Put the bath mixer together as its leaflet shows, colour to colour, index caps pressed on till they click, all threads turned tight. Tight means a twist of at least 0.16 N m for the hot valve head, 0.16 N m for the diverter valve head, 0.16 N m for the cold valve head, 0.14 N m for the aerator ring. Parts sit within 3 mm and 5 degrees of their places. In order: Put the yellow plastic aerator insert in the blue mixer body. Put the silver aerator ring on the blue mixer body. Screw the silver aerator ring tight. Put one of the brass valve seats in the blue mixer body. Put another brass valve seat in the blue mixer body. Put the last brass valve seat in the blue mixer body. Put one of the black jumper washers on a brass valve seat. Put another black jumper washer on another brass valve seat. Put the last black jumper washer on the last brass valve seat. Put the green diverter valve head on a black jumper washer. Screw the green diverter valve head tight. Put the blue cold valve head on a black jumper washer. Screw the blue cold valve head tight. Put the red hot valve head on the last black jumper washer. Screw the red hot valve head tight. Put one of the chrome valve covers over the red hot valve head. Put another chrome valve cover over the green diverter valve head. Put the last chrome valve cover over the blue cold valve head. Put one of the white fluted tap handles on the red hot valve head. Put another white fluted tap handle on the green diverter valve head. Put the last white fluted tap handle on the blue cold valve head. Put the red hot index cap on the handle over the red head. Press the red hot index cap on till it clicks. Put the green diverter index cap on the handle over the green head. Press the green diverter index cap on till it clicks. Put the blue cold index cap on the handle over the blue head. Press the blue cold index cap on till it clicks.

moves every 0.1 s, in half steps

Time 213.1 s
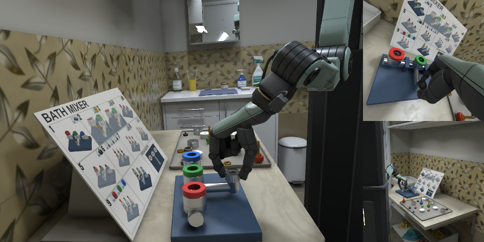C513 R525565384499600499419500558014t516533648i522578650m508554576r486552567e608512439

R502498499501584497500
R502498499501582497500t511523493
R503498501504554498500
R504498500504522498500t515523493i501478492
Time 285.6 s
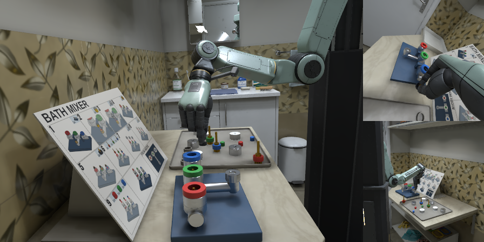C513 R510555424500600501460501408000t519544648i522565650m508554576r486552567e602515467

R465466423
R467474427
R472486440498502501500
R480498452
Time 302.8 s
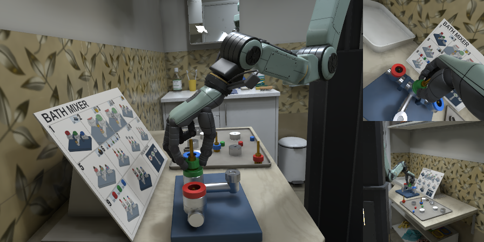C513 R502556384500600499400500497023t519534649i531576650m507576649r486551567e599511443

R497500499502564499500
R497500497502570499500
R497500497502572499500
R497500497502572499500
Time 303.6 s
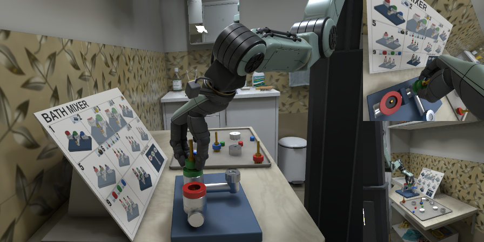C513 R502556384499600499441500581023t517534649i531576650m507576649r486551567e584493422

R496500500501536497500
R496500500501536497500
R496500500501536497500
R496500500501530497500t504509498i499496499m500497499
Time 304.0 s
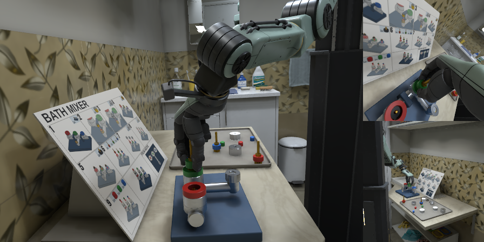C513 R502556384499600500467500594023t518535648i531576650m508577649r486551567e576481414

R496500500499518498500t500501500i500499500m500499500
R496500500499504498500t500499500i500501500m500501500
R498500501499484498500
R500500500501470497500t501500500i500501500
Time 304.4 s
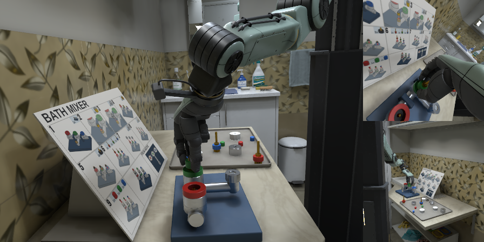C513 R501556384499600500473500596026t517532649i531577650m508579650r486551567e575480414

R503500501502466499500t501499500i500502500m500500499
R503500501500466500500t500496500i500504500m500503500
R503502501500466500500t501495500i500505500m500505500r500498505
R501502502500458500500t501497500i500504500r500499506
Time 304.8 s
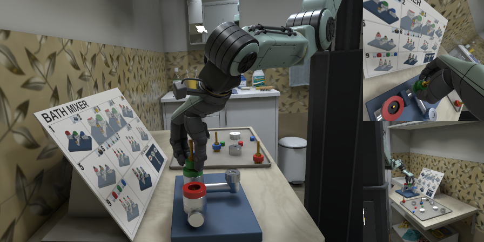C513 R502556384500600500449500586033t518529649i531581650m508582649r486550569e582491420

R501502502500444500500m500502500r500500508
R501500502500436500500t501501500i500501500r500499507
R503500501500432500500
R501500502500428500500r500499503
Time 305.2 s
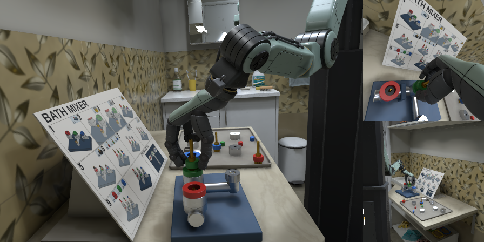C513 R502556384500600500415500553036t519528649i531583650m508584649r487549578e592503431

R500502500500426500500
R500502500498430501500
R501502502498436501500
R500500500498438501500
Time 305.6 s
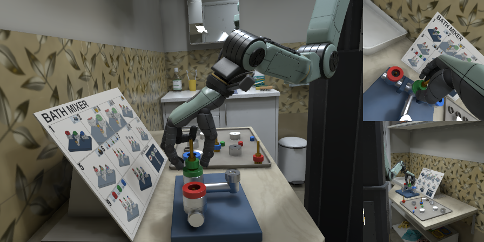C513 R502556384500600501400500507036t519529649i531583650m508584649r487549579e598510442

R500500500497438499500
R500502500499438498500
R500502500500440500500
R500500500497440499500
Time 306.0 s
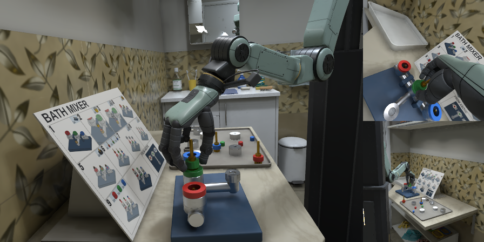C513 R502556384500600501411500455036t519529649i531583650m508584649r487549579e598512448

R500500500497440499500
R498500501499440498500
R498502501499440498500
R498502501499438498500
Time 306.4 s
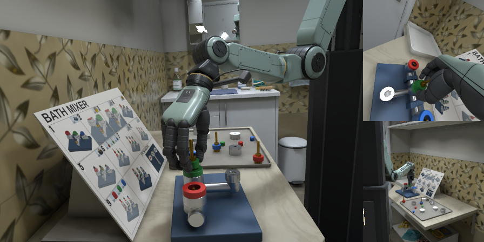C513 R502556384500600500440500420036t519529649i531583650m508584649r487549579e592509450

R500500500499436498500
R500500500499434498500
R498500501499430498500
R500500500499430498500t500502500i500499500m500499500
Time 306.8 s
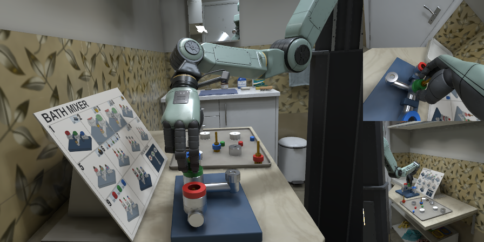C513 R502556384499600500488500401036t519529649i531583650m508584649r487549579e580502448

R500498500499436498500t500505500i500496500m500496500
R500498500502442499500t500505500i500496500
R500498500502446499500t500505500i500495500m500496500
R500498500499458498500t500500499i499500500m500501500
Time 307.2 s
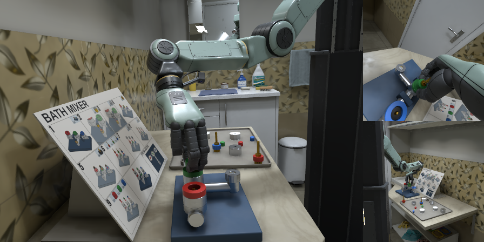C513 R502556384500600500534500406027t520533649i531580650m508580649r487549579e566490443

R500498500500480500500t500505498i499498499m500499499r500500499
Rt501511497i499496499m500496499r500500496
R502500499500500500500t501514496i499493498m500494498
Rt501513497r500500496
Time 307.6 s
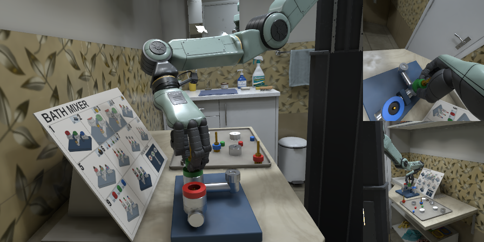C513 R502556385500600500542500409024t520535648i530579650m508578649r487549576e563486442

Rt501513497i500493498r500500497
R500498500500510500500t501511498i500494499m500497500r500500497
R500500500500532500500t500509498i500495499m500498500r500501497
R502500499500548500500t500508498r500501497
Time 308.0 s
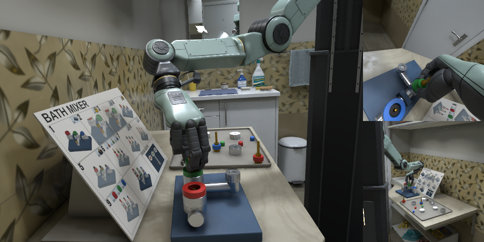C513 R501556385500600500536500407024t519536648i531579650m508578649r487549573e566490444

R502500499500554500500t501510498i499494499m500497499r500501497
R501500497500560500500t502512497i498494498r500501497
R499500498500566500500t503513497i498494498m499496498
R499500498500570500500r500501498
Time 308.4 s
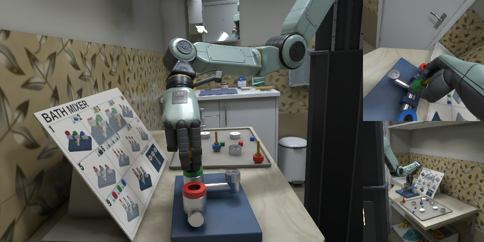C513 R502556385501600500486500401023t518535648i531578649m508577649r486551568e580502448

R499500498501568502500r500501499
R499500498501566502500
R498500496499564503500
R498500496499562503500
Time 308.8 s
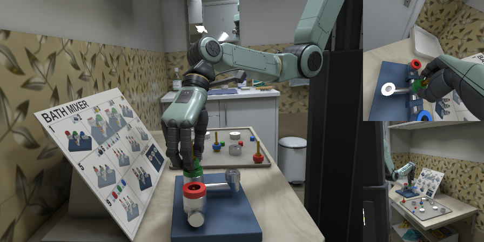C513 R502556385501600500439500420023t518535648i530578649m507577648r486551567e592510450

R498498496501560502500
R498498496501560502500
R497500497501562502500
R497498497501560502500
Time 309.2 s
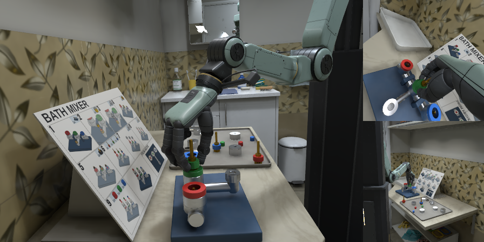C513 R502556385501600500410500456023t518535648i530578649m507577648r486551567e599512448

R497498497501560502500
R497500497500562500500
R497498497500564500500
R495498498503564501500t505514496
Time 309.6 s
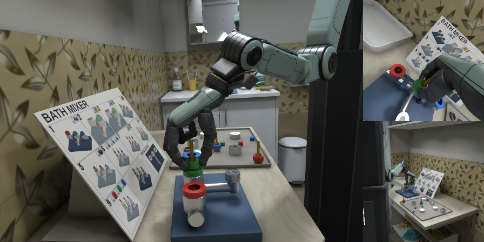C513 R502556384501600499400501502023t518535648i530578649m507577648r486551567e599510442

R495498498503568501500
R495498498503572501500
R495498498502572499500
R495498498502570499500
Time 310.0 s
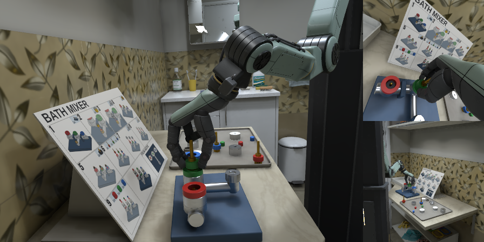C513 R502556384500600499415501553023t518535648i530578649m507577648r486551567e593503431

R495498498503568501500
R496498500503564501500
R494498501502552499500
R494498501502540499500
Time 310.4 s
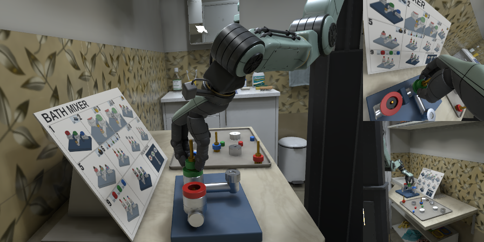C513 R502557384500600500448500585023t518535648i530578649m507577648r486551567e583492420

R494498501500536500500
R494498501499536498500
R494498501501536497500t504511497
R494498502502526499500t502505499i500498500m500499500
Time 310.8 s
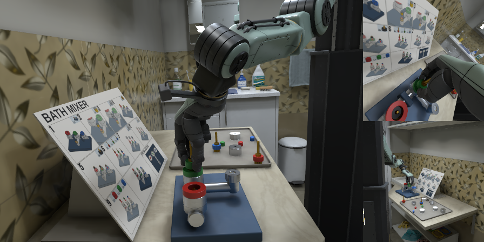C513 R502557384500600500473500596023t518536648i530578649m507577648r486551567e575479413

Rt500499500i500501500m500501500
R496496502500492500500
R498498501500476500500i500501500
R501500502500468500500t501500500i500502500m500501500
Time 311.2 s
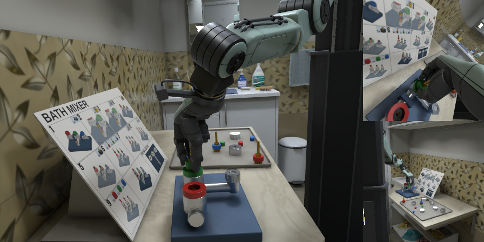C513 R502556384500600500472500596027t517533648i530579649m507579649r486551567e576481414

R501500502500466500500t500498500i500503500m500502500
R501500502500466500500m500503500
R501500502500466500500t499498500i500501500m500502500
R500502500500454500500t499499499m500499500
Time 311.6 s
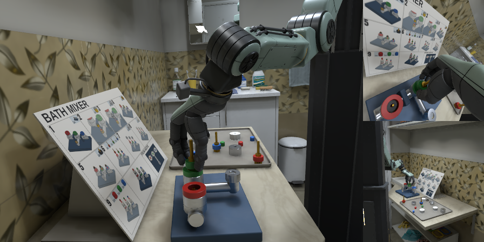C513 R502556384500600500446500584032t518531648i530582649m507582649r486551567e583492421

R500502500500442500500m500499500
R501500502500436500500t501499500m501500500r500498504
R501500502500432500500i500501501m501502501r500497507
R501500502498428501500r500497508
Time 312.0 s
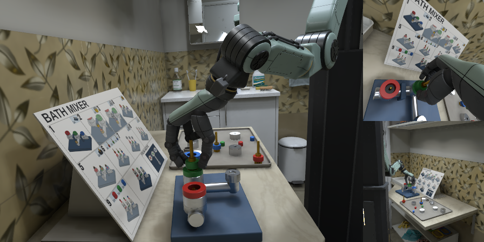C513 R502556384501600500413501549033t518530648i530582650m508582649r487549571e593504432

R500500500498428501500t501499501i500501500r500499506
R500500500498432501500m500501501r500500504
R500502500498434501500m500501500r500500503
R501502502498436501500r500500502
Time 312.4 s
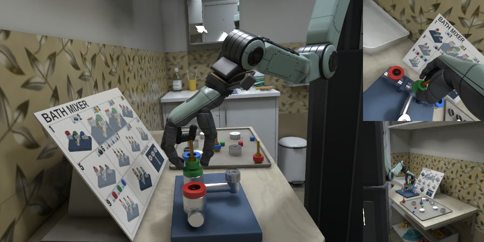C513 R502556384500600500400500497035t519528649i530583650m508583650r487548578e598510443

R500502500500438500500
R500500500500440500500r500500501
R500500500497440499500
R500502500497440499500
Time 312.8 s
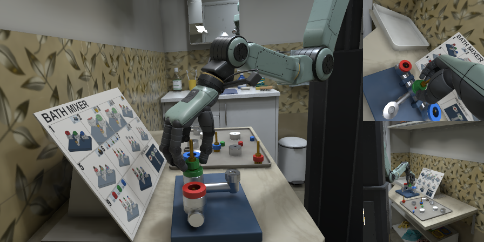C513 R502556384500600501413500451036t519528649i530583650m508583650r487548579e598512448

R498500501499442498500
R498500501499440498500
R500500500499438498500
R500502500499436498500
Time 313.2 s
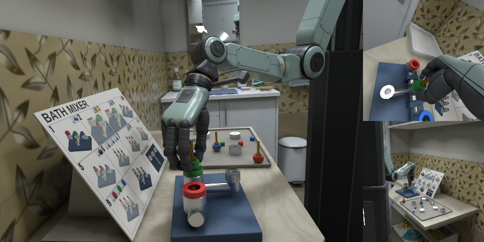C513 R502556384500600501444500417036t519528649i530583650m508583650r487548580e591509450

R498502501499436498500
R498500501499432498500
R500498500499430498500
R499498498499428498500t500502500m500499500
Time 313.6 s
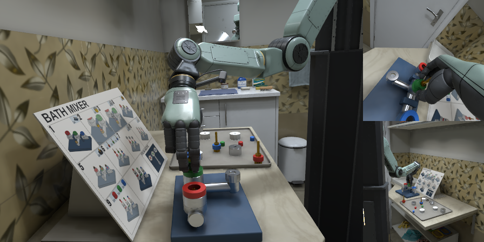C513 R502556385499600500486500401036t519528649i530583650m508583650r487548580e579501448

R500500500499436498500t500506500i500496500m500496500
R500500500499448498500m500496500
R500498500502454499500t500505500i500496500m500495500
R500498500502456499500t500502499i501500500m500500499
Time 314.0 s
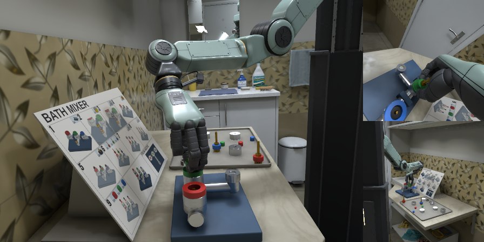C513 R501556384500600500535500406027t519533649i530580650m508579650r487548580e565489443

R500498500500464500500t501507498i500497499m500498499r500501498
R500498500500482500500t501512496i499495498m500496498r500500496
Ri499494499
Rt500509498i499495499m500497499r500500496
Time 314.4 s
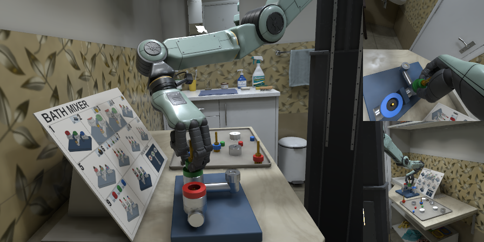C513 R501556385500600500550500414024t520536648i531580650m508578649r487548576e559482440

R502498499t500508498r500500497
Rr500500497
Rr500501497
R502498499
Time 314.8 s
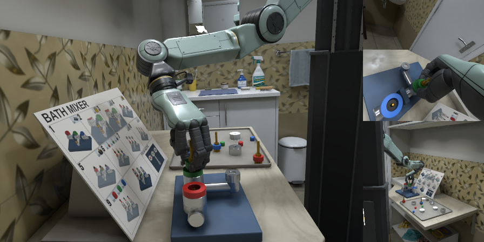C513 R501556384500600500550500413024t519535648i530580650m508578649r487548573e560482440

Rr500501497
hold
Rt501511498i500494499r500501497
Rt501512497m500496499
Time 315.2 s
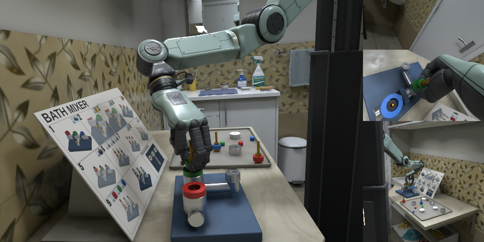C513 R501556384500600500550500413024t519535648i531579650m508578649r486550569e560482440

R502498499500502500500t501514497i499493498m500495499r500502499
R502498499500518500500
R502498499500536500500t501515496i499492498
R502498499500544500500t502515496i499493498
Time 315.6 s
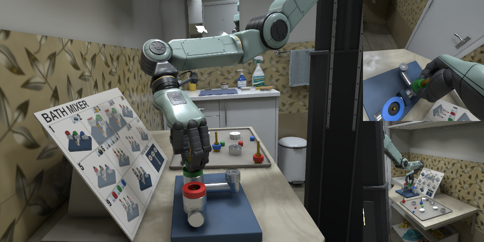C513 R502556384500600500537500407023t518535648i531579650m508577649r486552568e564488443

R502498499500546500500
R502498499500554500500
R502498499500564500500t503514497
R502498499499570503500
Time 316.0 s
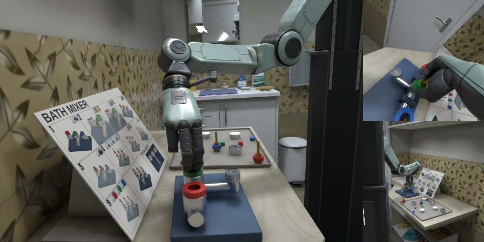C513 R502556385501600501497501400023t518535648i531578649m508577649r486552568e577500447

R501498497499572503500
R501498497500570500500t504513497i499494499m500496499
R501498497500566500500t504512497i499495499m500497499
R501498497499564503500t504511497
